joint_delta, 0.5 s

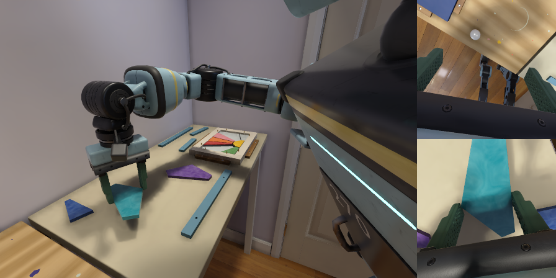R joints 128 33 -94 98 -84 88 -72, 529 -144 67, 0 1 -100, 69 72 1, 65. L joints 151 36 -94 86 -66 105 -128, 523 208 272, 0 0 -100, 0 -100 0, 110. Torso joints 352. Base. Camera 306 192 336, 9 -92 -37, -100 -9 -1

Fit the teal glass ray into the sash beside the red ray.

R522701478668501501843494 L497501499503499497501500 T502 B500500500
